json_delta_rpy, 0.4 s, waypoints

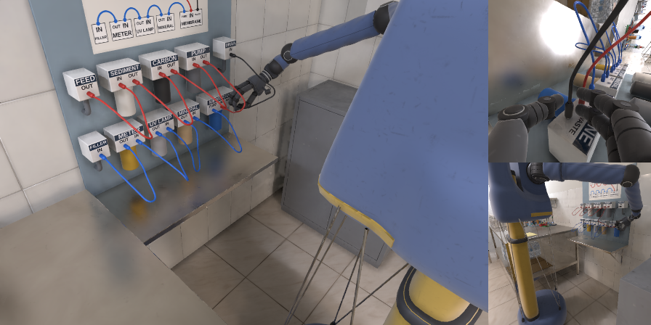R 908 -283 986, 15 81 -56, -4 57 82, 19, tips 0 -21 177, 15 20 178, -15 21 178. Base. Camera -124 678 1644, 58 -58 -57, -69 -73 4

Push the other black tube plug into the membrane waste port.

{"arm": {"position": {"x": 0.2, "y": 0.0, "z": 0.0}, "grip": 0.03, "thumb": {"thumb_x": 0.0, "thumb_y": 8.2, "thumb_z": 0.0}, "index": {"index_x": 0.0, "index_y": -8.1, "index_z": 0.0}, "middle": {"middle_x": 0.0, "middle_y": -7.9, "middle_z": 0.0}}}
